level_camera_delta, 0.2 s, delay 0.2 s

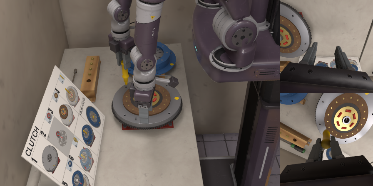R -107 811 1128, 0 100 1, 71 1 -71, 25. L -26 822 860, -1 100 1, -21 1 -98, 50. Base. Camera 1023, -4 65 76, 100 6 0

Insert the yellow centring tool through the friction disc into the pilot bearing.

R573505456499500499490 L500500496499500500500 B500500500
